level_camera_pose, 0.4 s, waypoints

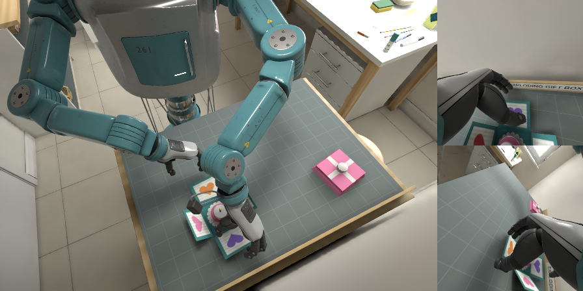R -116 607 284, -3 99 -14, 95 7 29, 64, tips 15 7 125, 21 86 125, 4 87 125. L 13 605 87, -31 91 -27, -85 -13 52, 64, tips 15 -7 124, 22 -86 126, 4 -87 126. Base. Camera 695, -4 86 51, 100 4 0
R471652321497599486595507529064t500500500i500500500m500500500 L503651272469591473415487552064t500500500i500500500m500500500 B500500500

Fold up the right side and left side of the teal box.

R473657322497598483589510544064i500499500m500499500 L502656270469590471412485546064
